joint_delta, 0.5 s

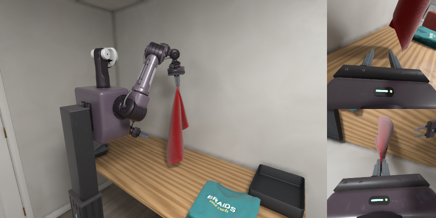R joints 153 3 -140 66 -78 63 111, 558 -120 658, 21 -1 -98, -40 91 -9, 3. L joints 76 65 -132 111 28 4 -116, 480 135 221, 60 -72 -34, -77 -64 0, 44. Torso joints 884. Base. Camera -413 -844 779, 73 64 -24, 66 -75 0

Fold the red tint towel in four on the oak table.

R504509507515506491603498 L499499500498501500500500 B500500500
